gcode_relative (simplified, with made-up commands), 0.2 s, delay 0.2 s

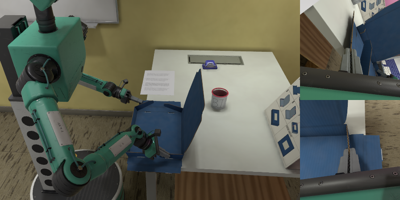R 570 -202 41, 71 13 -69, 17 -99 -2, 2. L 401 233 19, 94 -28 -20, 1 -57 82, 2. Base. Camera 590 -1125 1030, -8 80 -59, 100 8 -2

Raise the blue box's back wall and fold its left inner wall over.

T1 G91 G1 X0.0 Y-0.3 Z-0.5 A0.0 B0.0 C0.0 S0.0
T2 G91 G1 X0.4 Y-7.2 Z16.2 A10.4 B-0.2 C-0.1 S0.0
